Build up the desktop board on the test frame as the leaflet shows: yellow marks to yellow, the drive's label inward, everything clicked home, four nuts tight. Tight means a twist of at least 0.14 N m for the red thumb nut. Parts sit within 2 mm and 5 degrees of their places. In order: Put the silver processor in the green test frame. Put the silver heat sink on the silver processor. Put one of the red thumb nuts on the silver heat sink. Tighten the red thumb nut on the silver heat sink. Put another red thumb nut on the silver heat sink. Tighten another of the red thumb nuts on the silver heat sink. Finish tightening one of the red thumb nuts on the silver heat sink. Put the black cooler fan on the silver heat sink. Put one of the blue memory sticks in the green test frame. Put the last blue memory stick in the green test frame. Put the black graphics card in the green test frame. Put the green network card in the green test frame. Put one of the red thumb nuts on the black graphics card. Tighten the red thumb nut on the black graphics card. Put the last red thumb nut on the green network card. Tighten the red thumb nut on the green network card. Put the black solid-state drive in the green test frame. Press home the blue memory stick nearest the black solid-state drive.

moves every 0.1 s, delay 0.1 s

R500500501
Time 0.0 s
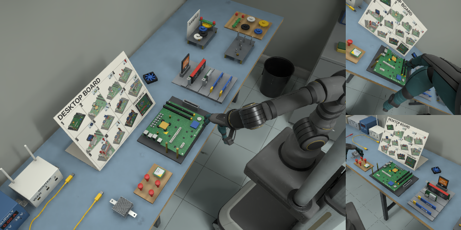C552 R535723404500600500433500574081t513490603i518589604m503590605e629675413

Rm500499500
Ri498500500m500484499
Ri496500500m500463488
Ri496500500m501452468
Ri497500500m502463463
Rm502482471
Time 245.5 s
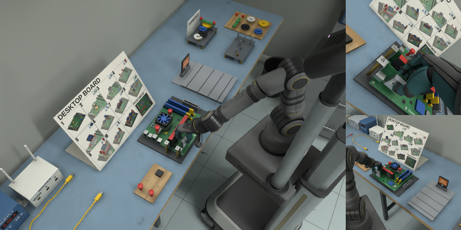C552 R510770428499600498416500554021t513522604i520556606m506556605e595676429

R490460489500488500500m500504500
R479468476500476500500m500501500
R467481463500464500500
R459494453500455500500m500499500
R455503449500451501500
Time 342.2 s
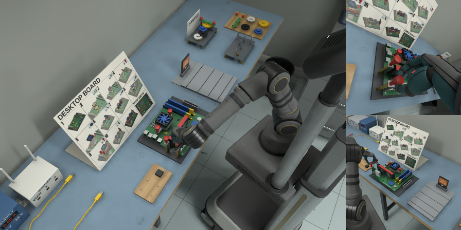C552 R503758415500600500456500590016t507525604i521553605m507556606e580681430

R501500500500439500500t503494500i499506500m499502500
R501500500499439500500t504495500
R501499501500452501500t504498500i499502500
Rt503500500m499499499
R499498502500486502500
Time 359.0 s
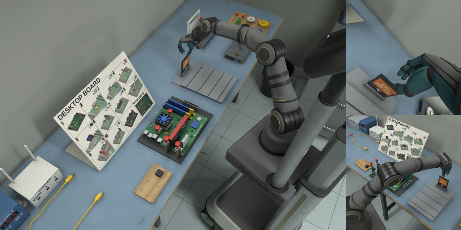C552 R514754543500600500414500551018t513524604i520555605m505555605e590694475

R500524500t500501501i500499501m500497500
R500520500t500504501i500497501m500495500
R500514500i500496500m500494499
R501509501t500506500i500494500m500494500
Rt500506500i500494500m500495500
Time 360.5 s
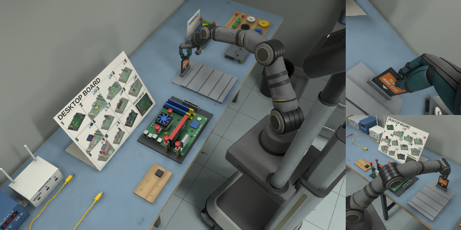C552 R514762543500600500414500551002t513532605i520547606m505546606e589696476

R502458483500514500500
R503467464500528499500
R506482446500541499500
R507493434500551499500
R509498429500556500500
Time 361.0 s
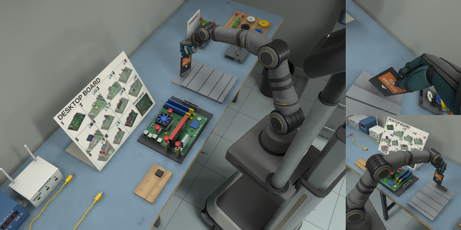C552 R515751532501600499433501574002t513532605i520546606m505546606e588687464

R510500427501559501500
R510500427502561501500
R510501426503562500500m499491496
R509502426503562499500e485502482
R509505432503556499500
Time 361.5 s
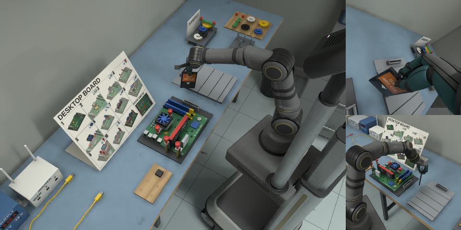C552 R518752503499600498504502600002t513532605i520546606m505546606e586680443

R508507441502548499500
R506506459501534499500
R504504476
hold
hold
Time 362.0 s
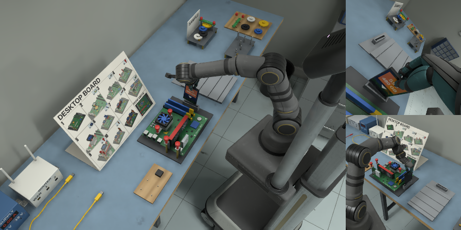C552 R520754485499600501553500585002t513532605i520546606m504546606e580681439

R500500499500501499500
hold
hold
R500501501500498498500
R499502501499495496500
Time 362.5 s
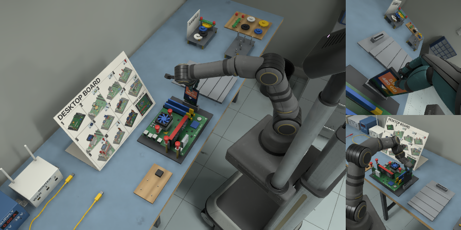C552 R520754484500600501554499584002t513532605i520546606m504546606e579682439

R499503501499493494500
R498503501499493494500
R499502501499495495500
hold
hold
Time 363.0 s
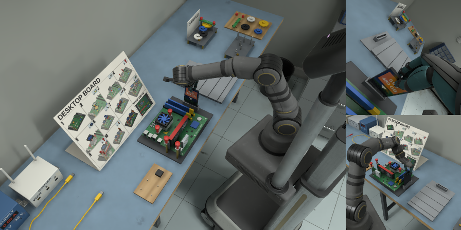C552 R520755484507600500548496588002t513532605i520546606m504546606e578683440

hold
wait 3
R501500502t501517494m500491495
hold
hold
hold
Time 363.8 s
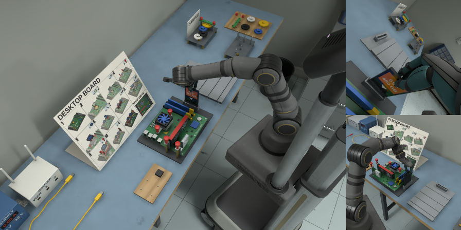C552 R520755484508600500547496588002t513532605i520546606m505545606e577683440

hold
R501500501500500501500
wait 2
R500501501499500501500
R500505501
R500510501
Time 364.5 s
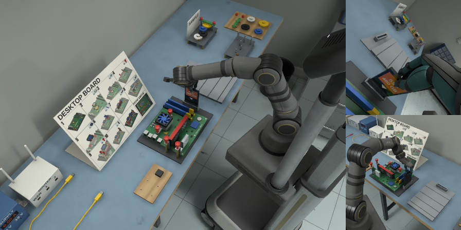C552 R520755485507600500547497588002t513532605i520546606m505545606e578683440

R501514500
R501516500
R501517500
R501516501
R500512501
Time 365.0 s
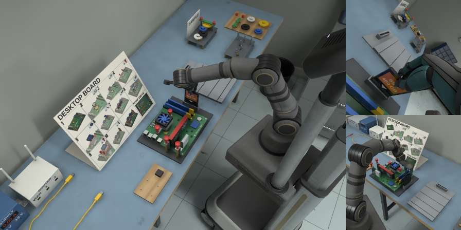C552 R520761484507600499547498588002t513532605i520546606m505545606e576684440

hold
hold
R501503501
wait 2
R501500501
R501498501
R501497501
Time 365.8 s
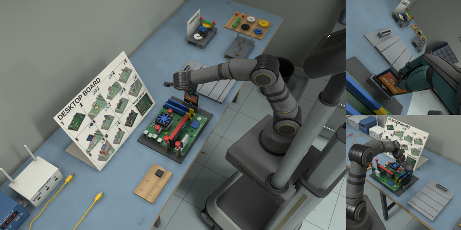C552 R520763484506600499547498588002t513531605i520546606m505545605e575684440

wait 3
R501499501
R501500501t501514496i499493498m500494497
R501501501t500505499i500498499m500498499
Rt500499500i500501500m500501500
hold
Rt500498500i499502500m500502500
Rt500498500i500503500m500503500
Rt500495499i500506500m500506500
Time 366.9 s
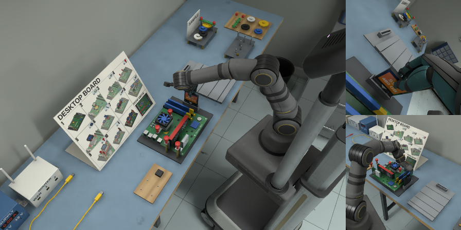C552 R520763484507600499547498588006t513529606i520548606m505547606e575684440

Rt500495499m500506500
Rt500497499
hold
hold
hold
R500490501
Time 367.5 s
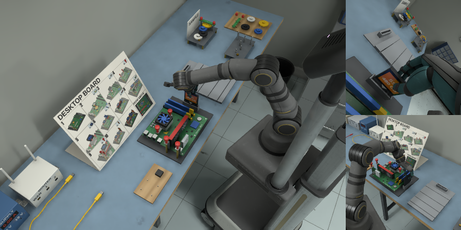C552 R520763484507600499547498588016t513525604i520553606m505554606e575684440

R501480500500499500500t500498500i500502500m500502500
R504466494500494501500t500493500i500508500m500508500
R507457487499487502500t500487500i500513500m500513500
R512451478499478503500t500483500i500517500m500517500
R516450471499471503500t500484500i500516500m500516500
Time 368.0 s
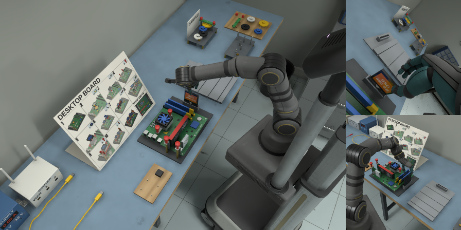C552 R521753482505600499540498591034t513517605i520563606m505563606e580681439

R519450466499467503500
R520451464499466503500
R519456467500469503500
R516463473500473503500
R511476482500482502500
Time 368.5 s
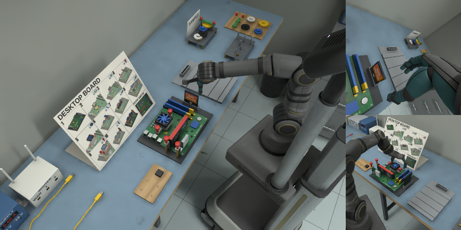C552 R527734469501600500500500600060t513503605i520576606m505576606e604675433

R505487491
R502495497
hold
hold
hold
R495505503500490500500t500505500i500498500m500495500
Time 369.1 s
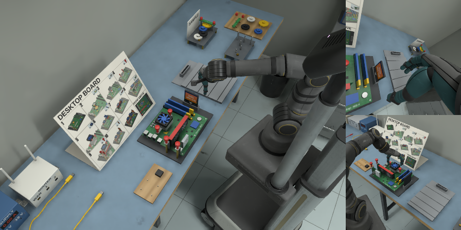C552 R529730466499600500487500599060t513503605i520576606m505576606e613675431

R489512506500479500500
R482520509500465500500t500505500i500498500
R478526511500455499500t500504500i500497500m500496500
R475529512500448500500
R474531512500445500500
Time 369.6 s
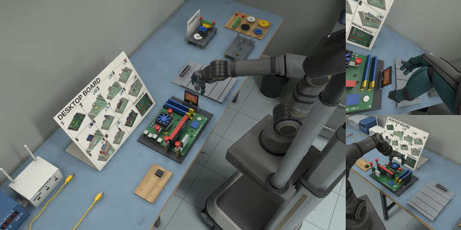C552 R524736468501600500453501588050t513508605i520573606m505570606e614675431

R474530512500447501500i500497500
R476528513500450501500
R477526513500453502500i500497500
R478524514500456502500t500504500i500500499m500498499
R478523513501457502500t499500500i500499500m500500499
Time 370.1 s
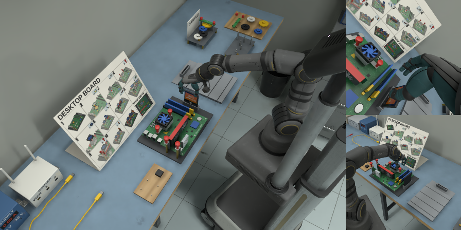C552 R515748471503600499408503539047t513510605i520569606m505569606e608675435

R476524514501455502500
R474526513500450503500t500499500i500499500m500501500e434516508
R472528514500446503500t500499500
R470530513499443503500
R470531513499443503500
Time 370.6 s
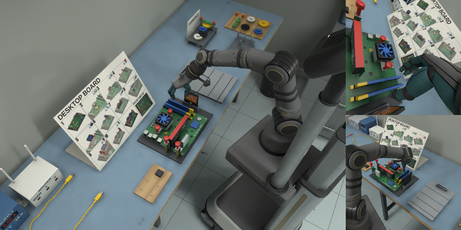C552 R506758476503600500403503477046t513510605i520568605m505569605e587678438

R472532513499443502500
R476530512499449502500
R480526510499456501500
R487518507499470501500
R493510504499483501500
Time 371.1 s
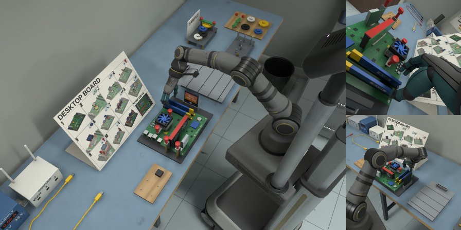C552 R495769481501600501440501420046t512510605i520568605m505569605e564696451

hold
hold
hold
hold
R500504501
R500508501
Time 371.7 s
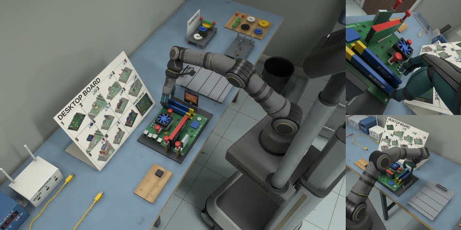C552 R494771481500600500448500414046t512510605i520568605m505569605e560702455

R500512501
R500512501
R500509499
R499505498
R499502497
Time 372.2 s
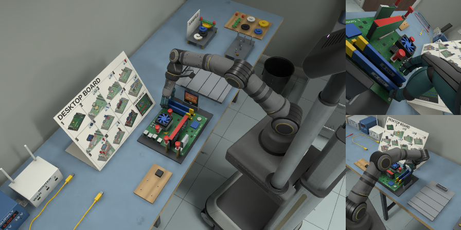C552 R494775481500600500448500414046t512510605i520568605m505569605e560703456

R498500497
hold
hold
hold
Rt500502500
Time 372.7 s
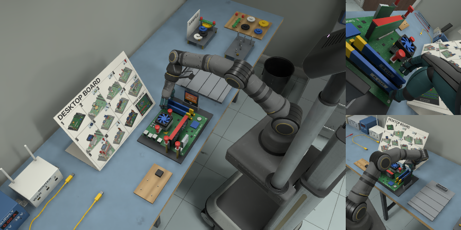C552 R493775480500600500448500414047t513509605i520568605m505569605e559703455

hold
hold
hold
R500500500t500503500
hold
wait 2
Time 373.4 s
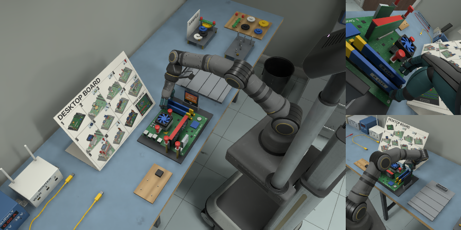C552 R493775480500600500448500414047t513509605i520568605m505569605e559703455

hold
R502499502
R503498503
R503489504
R502477503e503495496
R501462502t500500499
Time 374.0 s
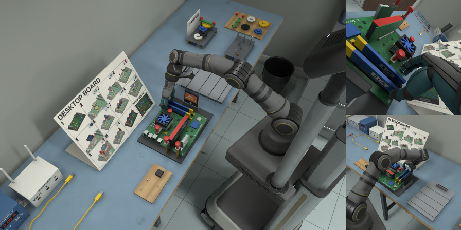C552 R494775481500600500448500414045t513511605i520568605m505569605e560703455

R503451500t500496500i500503500m500502500
R510444497500504500500t500491500i500508500m500508500
R521442494500508500500t500491500i500508500
R533443489500514500500
R541446486500517500500t500497500
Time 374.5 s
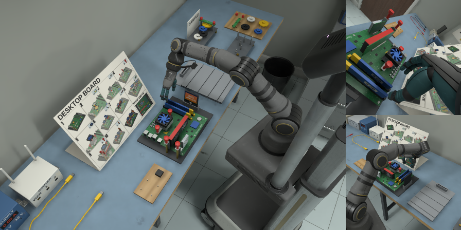C552 R496757480500600500446500416057t513505604i520574605m505575605e564696452

R542453486500517500500
R537462488499515499500
R526475492499510499500
hold
hold
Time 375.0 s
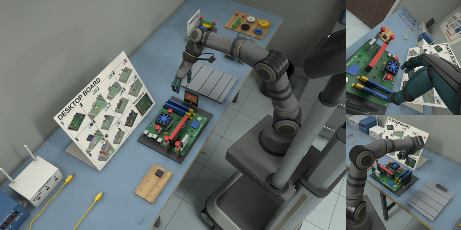C552 R510740475500600500430500429062t513502604i520576605m505577605e582681443

R502498501500501500500
hold
hold
hold
hold
